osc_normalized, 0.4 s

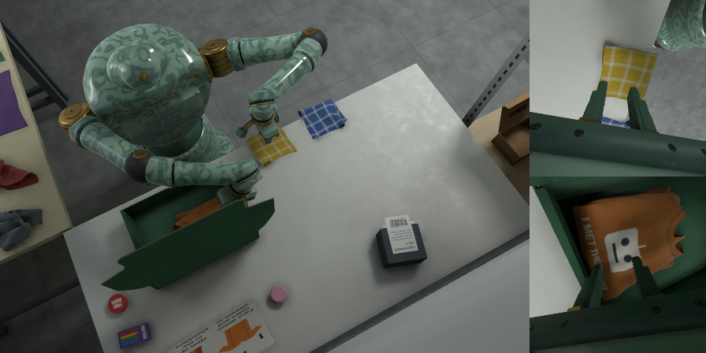R 580 43 890, 1 -38 -93, -3 -93 38, 40. L 433 252 941, -1 0 -100, -100 1 1, 29. Base. Camera 1030 -7 2210, -35 14 -93, 48 88 -5

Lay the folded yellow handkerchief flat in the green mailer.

[-0.036, -0.036, 0.222, 0.145, -0.044, 0.015, 0.27, 0.000, 0.000, 0.000, 0.000, 0.000, 0.000, 0.47, 0.000, 0.000, 0.000]
